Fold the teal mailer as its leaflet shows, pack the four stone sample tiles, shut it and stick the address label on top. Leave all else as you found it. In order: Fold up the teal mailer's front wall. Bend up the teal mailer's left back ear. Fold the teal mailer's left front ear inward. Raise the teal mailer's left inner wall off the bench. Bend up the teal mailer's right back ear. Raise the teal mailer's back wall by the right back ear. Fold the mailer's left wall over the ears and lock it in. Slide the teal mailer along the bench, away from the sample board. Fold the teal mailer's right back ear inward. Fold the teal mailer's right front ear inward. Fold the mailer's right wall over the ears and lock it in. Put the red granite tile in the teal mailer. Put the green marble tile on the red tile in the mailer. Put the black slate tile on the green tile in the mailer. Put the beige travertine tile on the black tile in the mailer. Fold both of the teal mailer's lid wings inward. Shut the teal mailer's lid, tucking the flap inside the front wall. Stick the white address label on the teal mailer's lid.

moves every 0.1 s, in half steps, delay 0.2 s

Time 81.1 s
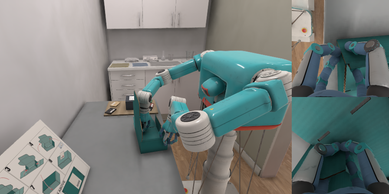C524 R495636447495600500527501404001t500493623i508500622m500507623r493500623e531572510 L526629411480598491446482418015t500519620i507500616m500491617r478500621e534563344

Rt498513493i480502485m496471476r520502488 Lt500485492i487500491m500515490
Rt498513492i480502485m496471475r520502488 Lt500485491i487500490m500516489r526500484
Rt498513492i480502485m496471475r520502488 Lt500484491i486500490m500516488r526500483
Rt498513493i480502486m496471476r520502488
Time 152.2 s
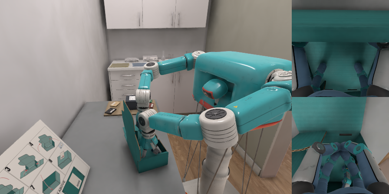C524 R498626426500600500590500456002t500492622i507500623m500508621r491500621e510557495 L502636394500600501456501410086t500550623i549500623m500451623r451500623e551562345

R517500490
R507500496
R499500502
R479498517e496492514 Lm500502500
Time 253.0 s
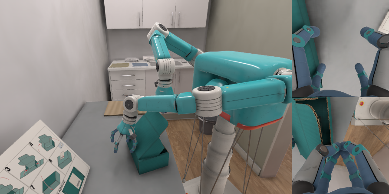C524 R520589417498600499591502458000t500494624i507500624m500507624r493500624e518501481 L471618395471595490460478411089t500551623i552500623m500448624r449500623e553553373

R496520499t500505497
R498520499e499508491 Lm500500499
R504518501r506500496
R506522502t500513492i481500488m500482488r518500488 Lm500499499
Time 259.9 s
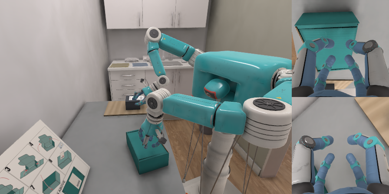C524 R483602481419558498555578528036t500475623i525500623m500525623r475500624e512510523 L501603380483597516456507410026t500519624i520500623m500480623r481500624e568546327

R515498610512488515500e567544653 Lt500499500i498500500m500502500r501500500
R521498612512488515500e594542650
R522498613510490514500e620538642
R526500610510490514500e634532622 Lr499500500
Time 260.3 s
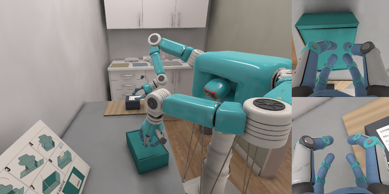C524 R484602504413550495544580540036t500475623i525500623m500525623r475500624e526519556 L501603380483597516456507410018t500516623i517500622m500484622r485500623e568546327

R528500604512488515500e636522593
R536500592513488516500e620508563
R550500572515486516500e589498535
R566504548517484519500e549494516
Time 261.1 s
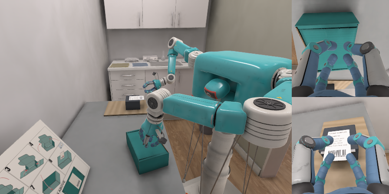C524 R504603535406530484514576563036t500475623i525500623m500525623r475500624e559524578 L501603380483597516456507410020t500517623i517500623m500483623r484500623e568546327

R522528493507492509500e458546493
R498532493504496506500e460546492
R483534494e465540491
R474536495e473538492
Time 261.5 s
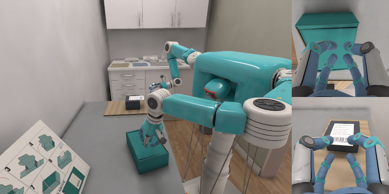C524 R511608534405522478501572569036t500475623i525500623m500525623r475500624e551532577 L501603380483597516456507410020t500517623i517500623m500483623r484500623e568546327

R472536494e476538491
R479530494e483532494
R490514498e489512496
Re498502499
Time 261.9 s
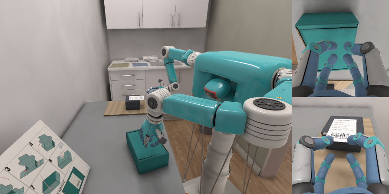C524 R506616532405522478500572570036t500475623i525500623m500525623r475500624e546540575 L501603380483597516456507410020t500517623i517500623m500483623r484500623e568546327

hold
hold
hold
R481502493t500504500i495500500m500495500r505500499
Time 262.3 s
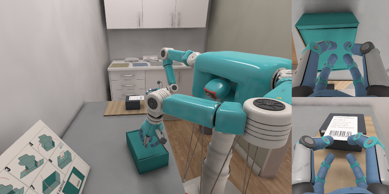C524 R505617532405522478500572570036t500475623i525500623m500525623r475500624e545540575 L501603380483597516456507410020t500517623i517500623m500483623r484500623e568546327

R462508486
R462506488t500504500i495500500r505500500
R472502494i496500499m500496499r505500499
R479498494t500506498i490500496m500490496r511500496
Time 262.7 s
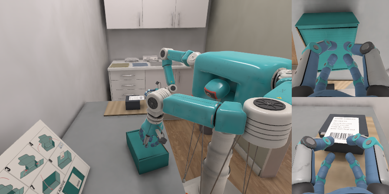C524 R500619531405522478500572570029t500478623i522500623m500521623r478500623e543542574 L501603380483597516456507410020t500517623i517500623m500483623r484500623e568546327

R481496495t500501500i497500499m500497499r503500499
R488498498i502500501m500502501r498500501
hold
Rt500499501
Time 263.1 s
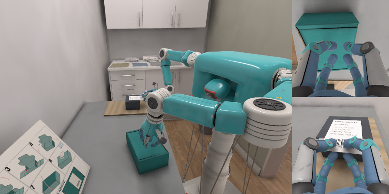C524 R495619529405522478500572570020t500482622i515500621m500515621r485500621e542542573 L501603380483597516456507410020t500517623i517500623m500483623r484500623e568546327

R502496501t500503501i497500501m500497501r503500501
Rt500504500i495500500
Rt500505500m500495500r505500500
Rt500506500i494500500m500494500r506500500
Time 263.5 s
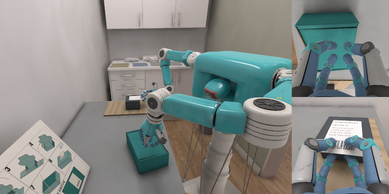C524 R495619529405522478500572570021t500483623i517500624m500517624r483500624e542542573 L501603380483597516456507410020t500517623i517500623m500483623r484500623e568546327

Ri495500500m500494500r506500500
Rt500505500i495500500m500494500r506500500
Rt500505500i494500500m500494500r506500500
Rt500505500i494500500m500494500r506500500
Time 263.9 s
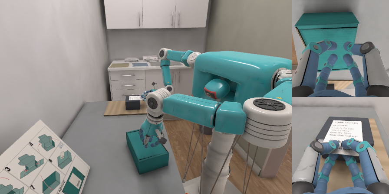C524 R495619529405522478500572570009t500489623i511500624m500511624r489500624e542542573 L501603380483597516456507410020t500517623i517500623m500483623r484500623e568546327

Rt500505499i494500499m500494499r507500499
Rt500503498i494500497m500495497r506500497
Rt500508495i487500492m500488492r513500492
Rt500510494i484500490m500485490r516500489
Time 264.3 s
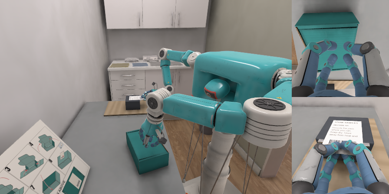C524 R495619529405522478500572570002t500492624i509500624m500508624r492500625e542542573 L501603380483597516456507410020t500517623i517500623m500483623r484500623e568546327

R502496501i485500490r515500490
R502486501t500508495r514500491
R502474501t500509494i484500489m500485490r515500490
R504460501t500508495i487500492m500487492r513500492
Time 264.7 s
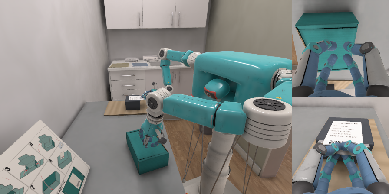C524 R495618529405522478500572570000t500493623i507500623m500506623r493500623e543541574 L501603380483597516456507410020t500517623i517500623m500483623r484500623e568546327

R506450500
R504444501
R500444500
R500464500
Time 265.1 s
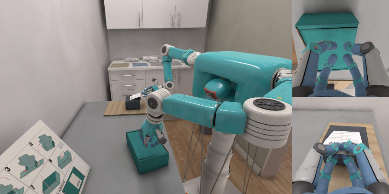C524 R495608529405522478501572570000t500493622i507500623m500506623r493500623e549533576 L501603380483597516456507410020t500517623i517500623m500483623r484500623e568546327

R502486501
hold
hold
R491498454500496500500
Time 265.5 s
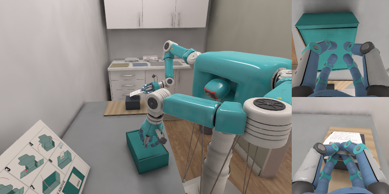C524 R495604529405522478500572570000t500493622i507500623m500506623r493500623e552529577 L501603380483597516456507410020t500517623i517500623m500483623r484500623e568546327

R481496408500492500500
R475496388500492500500e427542467
R476498391500492500500e420540456
R481496391500492500500e423544448
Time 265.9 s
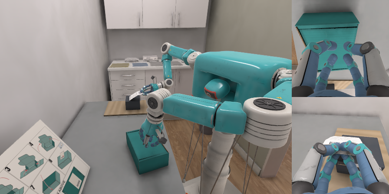C524 R492604514406522474497572570000t500493622i507500623m500506623r493500623e542535573 L501603380483597516456507410020t500517623i517500623m500483623r484500623e568546327

R484496392500494500500
R493496391500494500500
R504498391500494500500
R515498390500492500500
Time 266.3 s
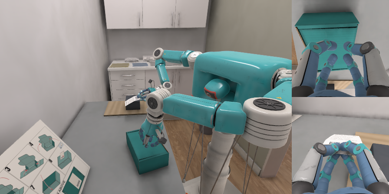C524 R488604490408522469494572570000t500493622i507500623m500506623r493500623e526545561 L501603380483597516456507410020t500517623i517500623m500483623r484500623e568546327

R525500392500492500500e444550413
R537500399500494500500e451550407
R547498402500494500500m500486492r512500493
R552500404500492500500
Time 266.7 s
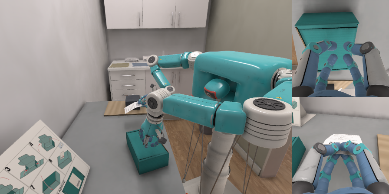C524 R493604466409522464490572569000t500493622i507500623m500506623r493500623e514556542 L501603380483597516456507410020t500517623i517500623m500483623r484500623e568546327

R552502404500492500500
R544504399500492500500
R534504395500490500500
R525502392500490500500
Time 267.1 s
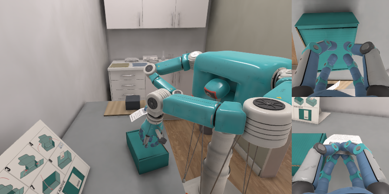C524 R503605445411522459486572569000t500493622i507500623m500506623r493500623e510568521 L501603380483597516456507410020t500517623i517500623m500483623r484500623e568546327

R519502392500492500500e502518403
R515504395500492500500
R513504400500492500500
R510504431
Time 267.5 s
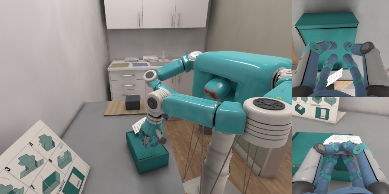C524 R507606421414522454482571568000t500493622i507500623m500506623r493500623e510573500 L501603380483597516456507410020t500517623i517500623m500483623r484500623e568546327

R506500466500496500500
hold
R501496498
Rr511500494
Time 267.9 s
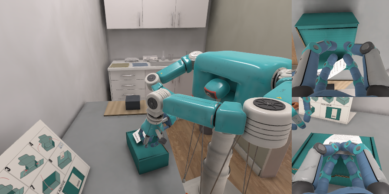C524 R509607411416522451480571567000t500493622i507500623m500506623r493500623e512574493 L501603380483597516456507410020t500517623i517500623m500483623r484500623e568546327

Rm499486491
R501500503 L497498508
R499508502 L477506540496500494500
R498516499 L456514578491500490500
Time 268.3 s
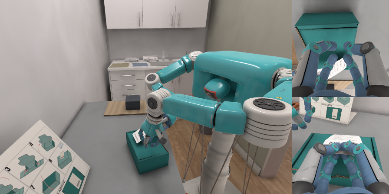C524 R509607411416522451480571567000t500493622i507500623m500506623r493500623e512574493 L501603381483597516456507410020t500517623i517500623m500483623r484500623e568546328

R498520499 L446520595490498488500
R499520497 L448522590488498487500
R500520496500502500500 L464532568486498486500
R499520497 L478538547486500486500
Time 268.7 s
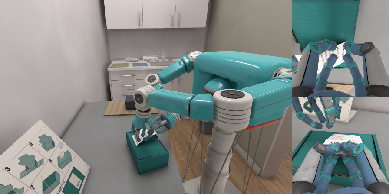C524 R508612410416522451480571567000t500493622i507500623m500506623r493500623e513576492 L490608398492599508457504410020t500517623i517500623m500483623r484500623e555547353

R500512500 L489536524489500490500
L497526509493500495500
L501520503
L502518501
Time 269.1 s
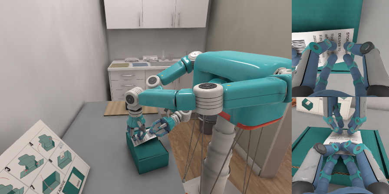C524 R507615410415522452481571567000t500493622i507500623m500506623r493500623e514578492 L488615405500600500457500410020t500517623i517500623m500483623r484500623e552551373

L501518498
L500518500
L502520501
Rt500507496i489500494m499488493r509500495 L502518501
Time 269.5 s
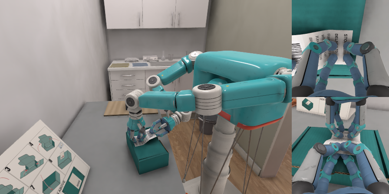C524 R508615410415522452480571567000t500493622i507500623m500507623r493500623e514578492 L488618405499600500457500410019t500516623i517500623m500483623r484500623e553552374

Rt500502499i496500498m500496498r503500499 Lr499500501
Rt500499500i501500500m500501500r499500500
Rt500498500i502500500m500502500r498500500 Lr498500501
R500498500t500497500i503500500m500504500r497500500 Lt500502501
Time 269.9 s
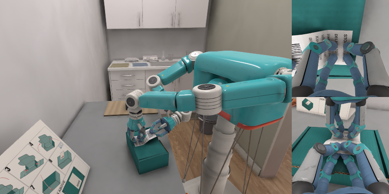C524 R508615410415522452480571567002t500492623i508500623m500507623r492500624e514578492 L487618405499600500457499410019t500516623i517500623m500483623r484500623e553552374

Rt500496500i504500500m500505500r496500500
Rt500494500i505500500m500507500r493500499
Rt500496500m500507500 Lr498500502
Rm500507501r497500500 Lt500502502i500500501
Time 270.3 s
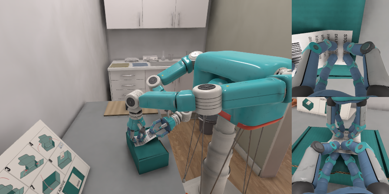C524 R508615410415522452480571567009t500488623i512500623m500510622r488500623e514578492 L487618405499600500457499410019t500516622i517500623m500483623r484500622e553552374

Rm500507501 Lr497500502
Ri501500500m500506501
Lt500503502
R499498502m500505502
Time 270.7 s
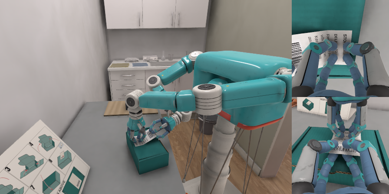C524 R508615410415522452480571567016t500486623i514500623m500515622r485500623e514578492 L487618405499600500457499410019t500516623i516500623m500483623r484500623e553552374

R507498505 Lt500504502r496500502
R512500507
R517500511m500502501
R523498513m500499500 Lt500505502
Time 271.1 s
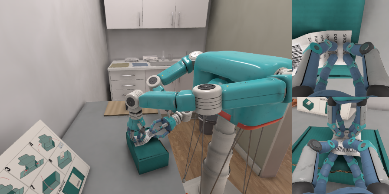C524 R509615411415522452480571567020t500486623i515500623m500519624r485500624e514578492 L487618405499600500457499410018t500515623i516500623m500484623r484500623e553552374

R529496515m500496498 Lm500499500r495500502
R529496515m500494497 Lt500506502
R521496508m500494497 Li503500501
R506498502m500496499 Lr494500503
